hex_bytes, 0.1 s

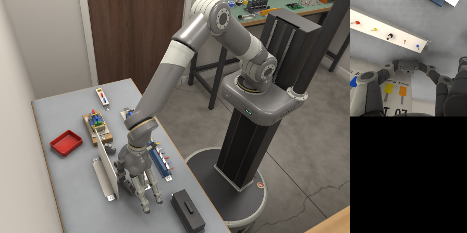R -89 898 559, -14 98 -15, 72 0 -69, 49, tips 0 -38 175, 30 123 158, 0 35 177, -30 124 158. Camera 1831, 6 70 71, 100 -9 0

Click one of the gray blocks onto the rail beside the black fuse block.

7FB8047F8800800800CA68008497D98007E38138007987B98007EC80D
